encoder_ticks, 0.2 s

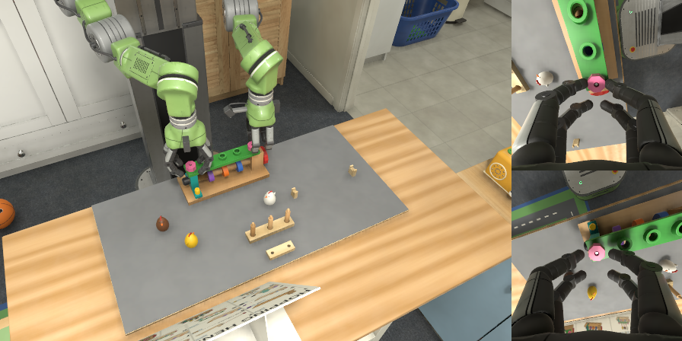R joints -15 -26 84 46 48 -132 -12, 460 -96 122, 0 0 -100, 26 97 0, 34, tips 18 -25 147, 18 25 147, -18 25 146, -18 -25 146. L joints -15 -29 82 51 48 -132 48, 447 102 112, 0 0 -100, -97 25 0, 22, tips 18 18 147, 18 -20 147, -18 -13 145, -18 14 145. Torso joints 758. Base. Camera 1131 -249 869, -59 30 -75, 43 90 2
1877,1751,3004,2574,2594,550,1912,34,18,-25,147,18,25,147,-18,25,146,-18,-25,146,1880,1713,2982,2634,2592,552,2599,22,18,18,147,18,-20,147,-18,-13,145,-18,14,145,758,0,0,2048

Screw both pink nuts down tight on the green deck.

1879,1757,2989,2574,2582,569,1912,34,18,-25,147,18,25,147,-18,25,146,-18,-25,146,1879,1713,2982,2634,2592,552,2598,7,18,15,146,19,-13,145,-18,-13,145,-18,14,145,758,0,0,2048
